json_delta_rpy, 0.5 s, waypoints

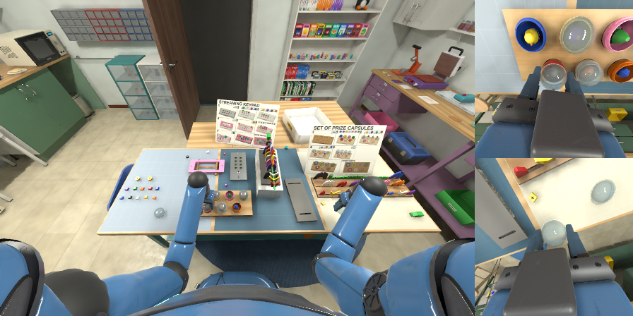R 416 -490 923, 7 -6 -100, -17 -98 5, 48. L 453 152 884, 1 0 -100, -17 -99 0, 50. Base. Head 0 49. Camera 109 0 1630, 66 0 -75, 0 -100 0

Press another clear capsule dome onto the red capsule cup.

{"right": {"grip": 0.47}, "left": {"position": {"x": 0.5, "y": -0.2, "z": -4.6}, "rotation": {"roll": 0.0, "pitch": 0.5, "yaw": 0.0}, "grip": 0.46}, "base": {"forward": 0.1, "left": 0.2, "turn_left": 0.0}, "head": {"pan": -0.2, "tilt": 0.0}}
